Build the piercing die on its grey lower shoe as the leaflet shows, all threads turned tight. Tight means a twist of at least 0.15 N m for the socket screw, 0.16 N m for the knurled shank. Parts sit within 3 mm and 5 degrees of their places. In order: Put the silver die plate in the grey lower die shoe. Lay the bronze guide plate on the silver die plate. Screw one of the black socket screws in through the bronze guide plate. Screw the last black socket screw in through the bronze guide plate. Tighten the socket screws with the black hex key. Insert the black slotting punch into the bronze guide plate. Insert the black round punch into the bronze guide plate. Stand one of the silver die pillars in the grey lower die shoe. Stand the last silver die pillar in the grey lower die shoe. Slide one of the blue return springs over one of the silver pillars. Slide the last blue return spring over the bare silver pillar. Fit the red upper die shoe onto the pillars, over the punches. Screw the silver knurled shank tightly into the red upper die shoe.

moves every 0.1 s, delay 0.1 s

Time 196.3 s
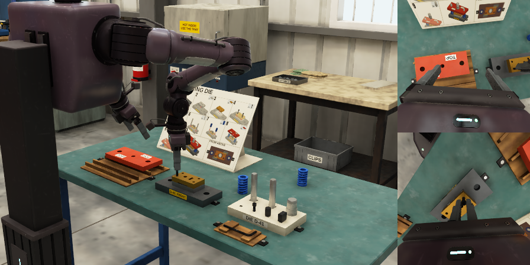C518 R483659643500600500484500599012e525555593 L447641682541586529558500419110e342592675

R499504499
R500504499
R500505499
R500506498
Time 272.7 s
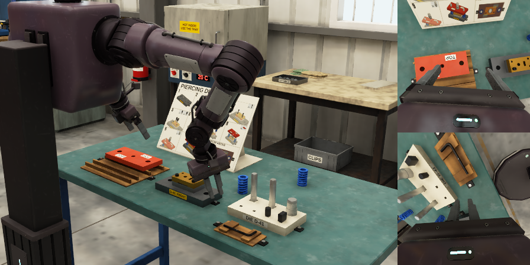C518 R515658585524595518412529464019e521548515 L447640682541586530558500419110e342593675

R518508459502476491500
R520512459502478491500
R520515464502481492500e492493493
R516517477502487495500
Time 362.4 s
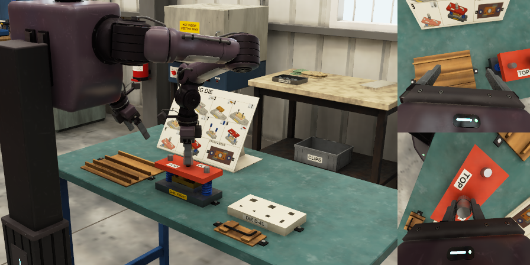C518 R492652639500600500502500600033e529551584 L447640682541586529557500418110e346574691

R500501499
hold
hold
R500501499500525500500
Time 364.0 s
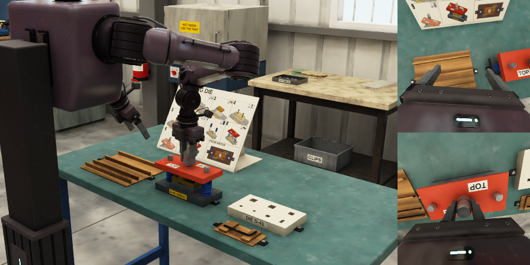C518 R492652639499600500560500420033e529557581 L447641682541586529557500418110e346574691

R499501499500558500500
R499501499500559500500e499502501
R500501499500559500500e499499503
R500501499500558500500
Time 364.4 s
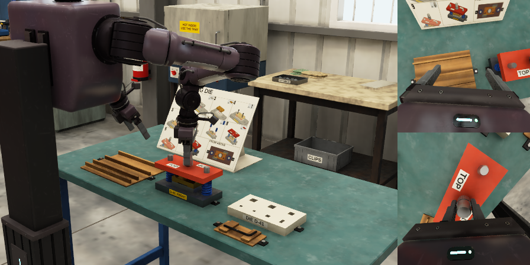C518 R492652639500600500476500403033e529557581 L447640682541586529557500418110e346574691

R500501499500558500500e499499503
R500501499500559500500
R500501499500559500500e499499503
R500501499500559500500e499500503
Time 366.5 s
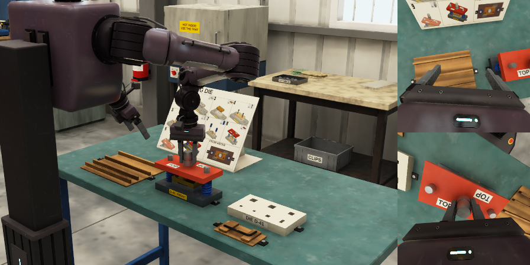C518 R492652639500600501402500519039e529557581 L447640682541586529557500418110e346575691

hold
R499500499500484500500
R499501499500460500500
R499500499500446500500
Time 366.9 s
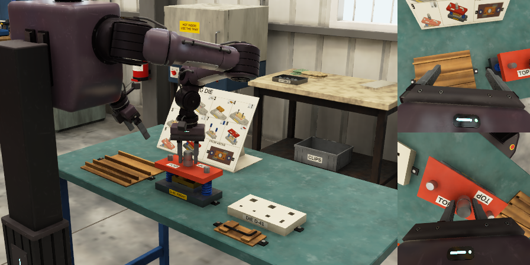C518 R492652639500600500400500501040e529557581 L447640682541586529557500418110e346575691

R499499499500443500500e500487507
R499500499500442500500
R499500499500442500500
R499499498500442500500e499488507
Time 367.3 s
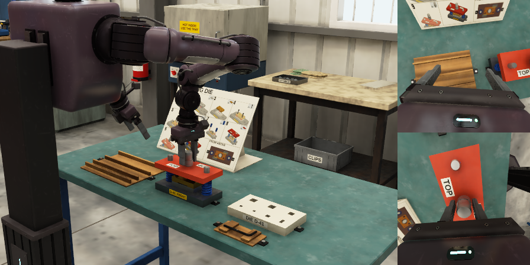C518 R492652639500600500435500424040e529552583 L447640682541586529557500418110e346574691

R500499499500441500500
R500499499500441500500
R500500498500442500500e498486508
R499499499501442500500
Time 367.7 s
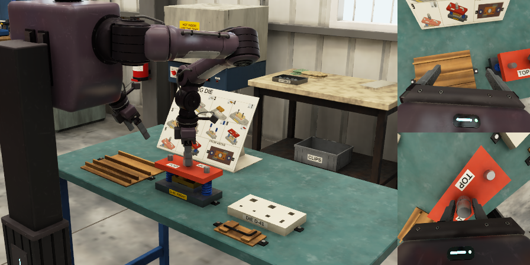C518 R492652639500600500529500404040e529545587 L447641682541586529557500418110e346575691

R499499499500442500500
R500499499500442500500e496485510
R500500499500442500500
R500499499500442500500e499495503
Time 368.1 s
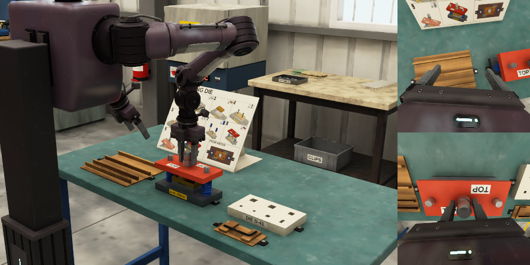C518 R492652639500600500592500462040e527539591 L447640682541586529557500418110e346574691

R500499498500442501500e500502500
R500500498500442501500e499500502
R500500499500441500500e500499501
R500499499501441500500e499500502
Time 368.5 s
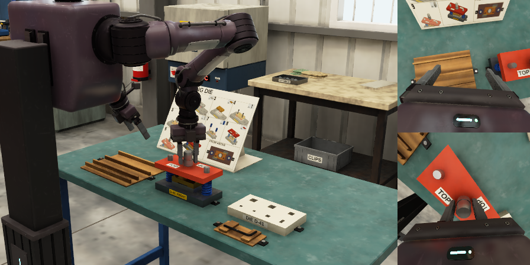C518 R492652639500600499593501537040e527539591 L447640682541586529557500418110e346575691

R499499499500442500500e501501499
R500499499500442500500
R500500499500442500500e500502501
R500499500500457500500
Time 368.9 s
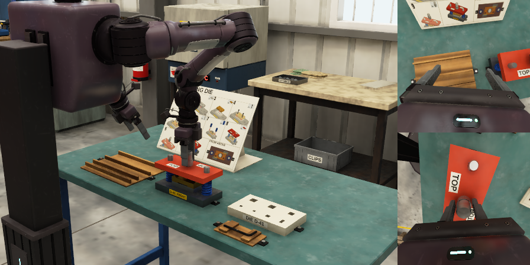C518 R492652639500600500529500596040e527538591 L447640682541586529557500418110e346575691

R500500498500481500500
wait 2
R499499499500500500500
hold
R500499499500500500460
hold
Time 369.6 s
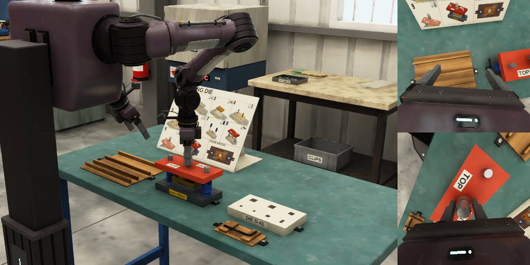C518 R492652639500600500502500600040e527538591 L447640682541586529557500418110e346574691

hold
hold
hold
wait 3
R499500499500506500500
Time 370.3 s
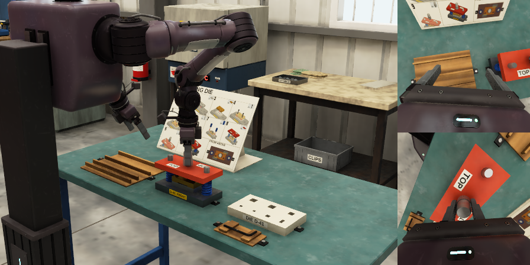C518 R492652639500600499502501600033e527538591 L447640682541586529557500418110e346574691

R499500499500527500500
R499500499500548500500
R499500499500557500500
R499500499500558500500
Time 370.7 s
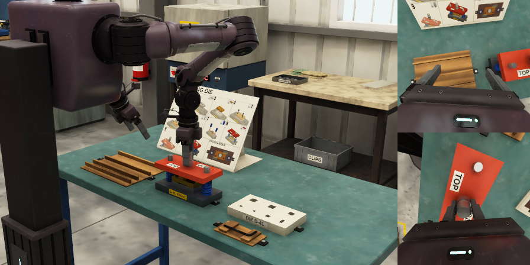C518 R492652639500600499540501592033e528542589 L447640682541586529557500418110e346574691

R499500499500558500500
R499500499500559500500
R499500499500558499500
R499500499500558499500e500511497
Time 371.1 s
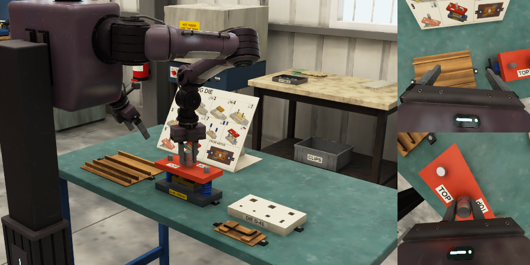C518 R492652639500600500599501516033e529550585 L447640682541586529557500418110e346574691

R499500499500558500500
R499500499500558500500
R499500499500558500500
R499500499500559500500
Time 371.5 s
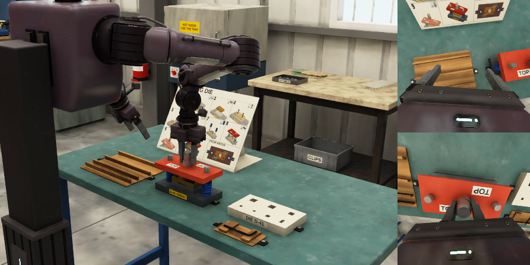C518 R492652639499600500582501443033e530554582 L447640682541586529557500418110e346575691

R499500499499559500500e498510499
R500500499499558500500e499501502
R500500499499558500500e499498504
R500500499499559500500
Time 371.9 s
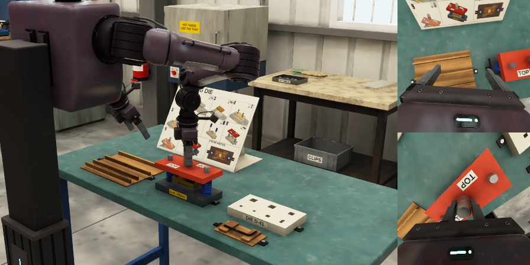C518 R492652639500600501507501400033e529557581 L447640681541586529557500418110e346575691

R500500499499558500500e499502502
R500500499500558500500e499500503
R500500499500559500500e499497504
R500500499500558500500
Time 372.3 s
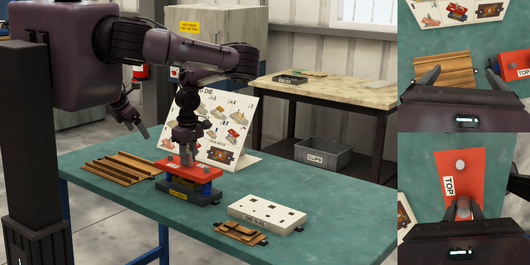C518 R492653639500600501427501432033e529558581 L447641682541586529557500418110e346575691

R500500499500558501500e499500502
R500500499500553501500e500495504
R500499499500532500500
hold
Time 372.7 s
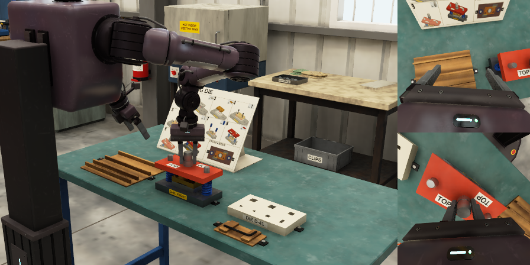C518 R492653639501600500401501510033e529557582 L447641682541586529557500418110e346575691

hold
hold
R499499499500500501510
R499499499500500501507
hold
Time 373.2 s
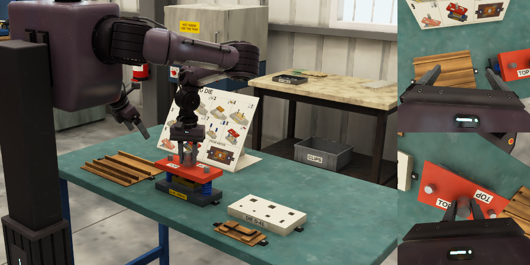C518 R492653639500600500402500519033e529557581 L447640682541586529557500418110e346575691

hold
R500500499500494500500
R500500499500473500500
R499500499500452500500
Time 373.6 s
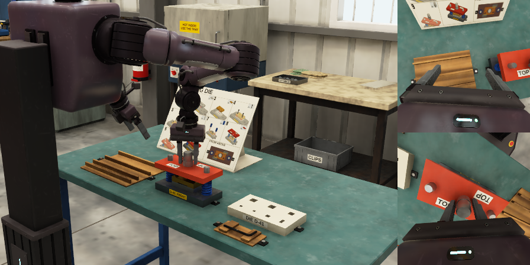C518 R492653639500600500400500501040e529556582 L447640682541586529557500418110e346575691

R499500499500443500500e500489506
R500499499500442500500
R500499499500442500500
R499500498500442500500e500487506
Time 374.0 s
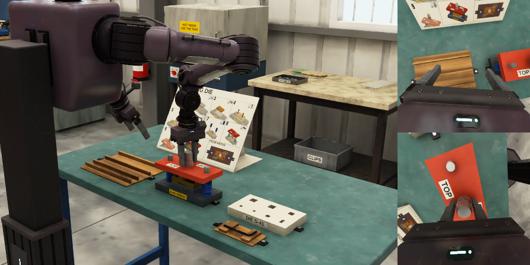C518 R492653639500600500427500432040e529552584 L447640682541586529557500418110e346574691

R499499498500442500500
R499499499500442500500
R500500499500441500500e498486508
R500499499501441500500
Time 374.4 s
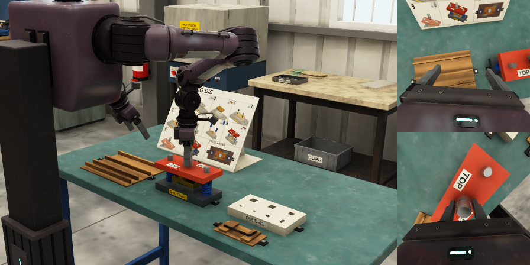C518 R492653639500600500506500400040e529547586 L447640682541586529557500418110e346575691

R499499499500442500500
R500500498500443500500e495485511
R500499498500442500500e497489507
R500499499500441500500e499496503
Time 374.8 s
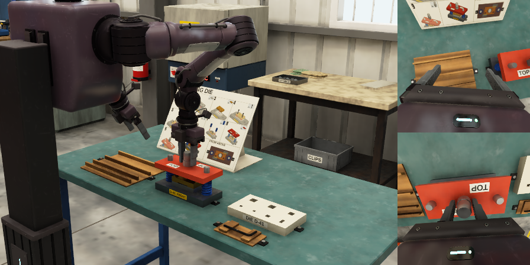C518 R492653639500600500582500442040e527541590 L447641682541586529557500418110e346575691

R500500499500442501500e500499501
R500500499500442501500e500498501
R500499498500442500500e499501502
R500499499500442500500e500500501
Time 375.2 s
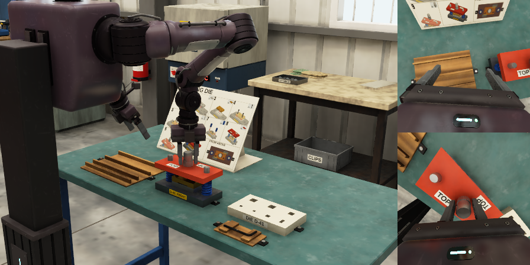C518 R492653639500600499596501527040e527539591 L447640682541586529557500418110e346574691

R499499499500442500500e501502499
R499499499501442500500e501501499
R500500499500441500500e500500501
R500500499500447500500
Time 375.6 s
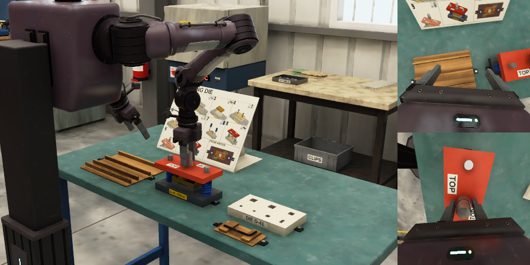C518 R492653639500600500540500592040e527539591 L447640682541586529557500418110e346575691

R499500499500469500500
R500499499500490500500
hold
hold
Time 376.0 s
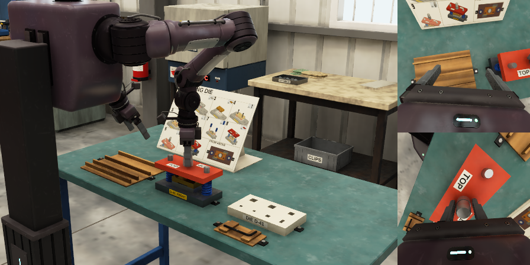C518 R492653639500600499502501600040e527538592 L447641682541586529557500418110e346574691

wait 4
R500499498500500500460
hold
hold
hold
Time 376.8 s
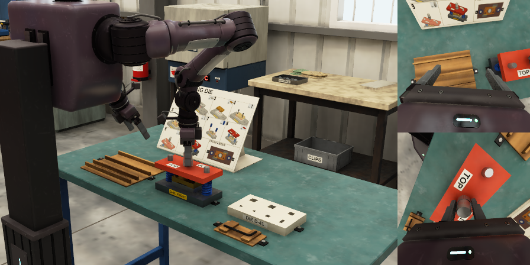C518 R492653639500600500502500600033e527538591 L447640682541586529557500418110e346574691

hold
hold
R499500498500505500500
R499500498500527500500
R499500498500548500500
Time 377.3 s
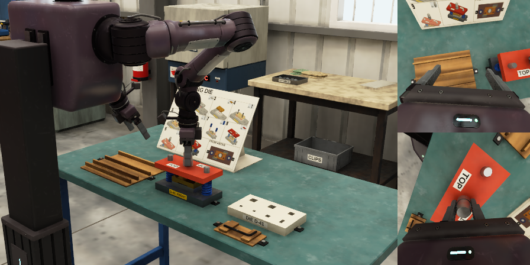C518 R492653639500600500511500599033e527538591 L447640682541586529557500418110e346574691

R499500498500557500500
R499500499500558500500
R500500499500558500500
R500500499500559500500e501513495
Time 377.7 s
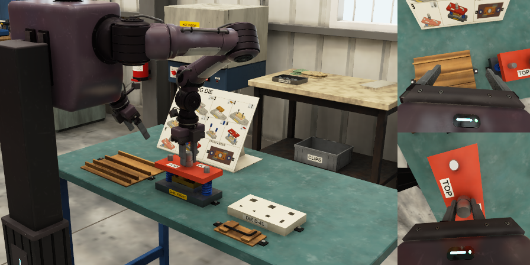C518 R492653639500600500582500557033e529545588 L447640682541586529557500418110e346574691

R500500499500559500500
R500500499500558500500
R500500499500558500500
R500500499500558500500
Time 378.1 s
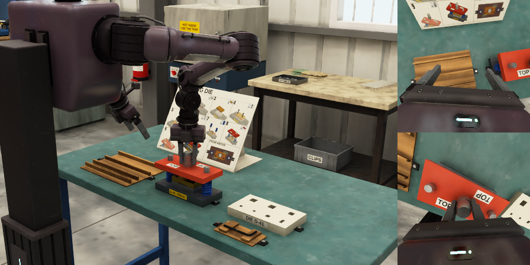C518 R492653639499600500596500472033e529550584 L447640682541586529557500418110e346575691

R500500499500558500500e499511497
R500500499500559500500
R500500499500558500500
R500500499500558500500e499509497
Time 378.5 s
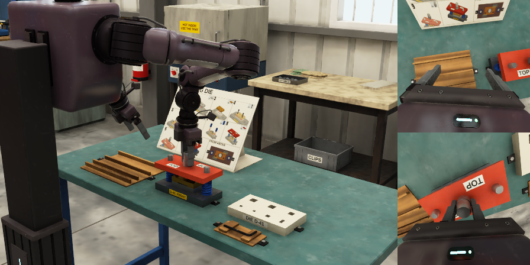C518 R492653639500600500539501408033e529556582 L447641682541586529557500418110e346575691

R500500499500558500500e499500502
R501500499500559500500
R501500499500559500500e500503499
R501499498500558500500e500498502
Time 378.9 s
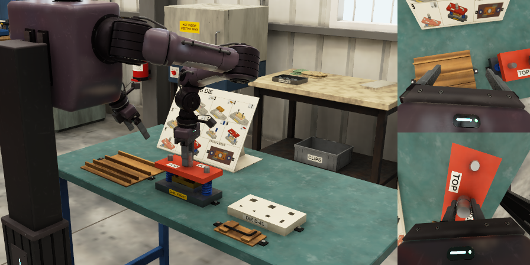C518 R492653639500600501453501412033e529558581 L447640682541586529557500418110e346574691

R501499498500558500500
R500499498500558500500e499499503
R500499498500558500500e500497503
R500499498500553500500e500498502
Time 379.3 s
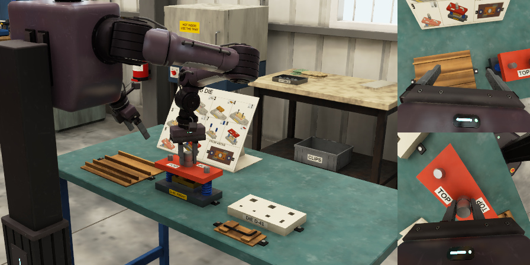C518 R492653639500600500402501480033e529558581 L447640682541586529557500418110e346575691

R500499498500531500500
R500499498500510500500
hold
hold
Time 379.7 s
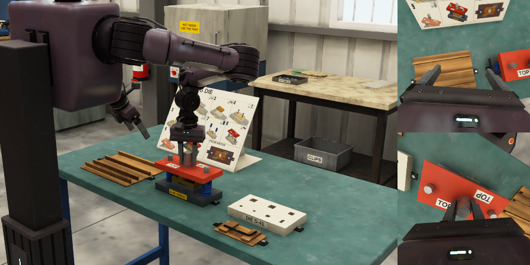C518 R492653639501600500402501519033e529558581 L447640682541586529557500418110e346575691

R500499498500500500510
R500499498500500500507
hold
hold
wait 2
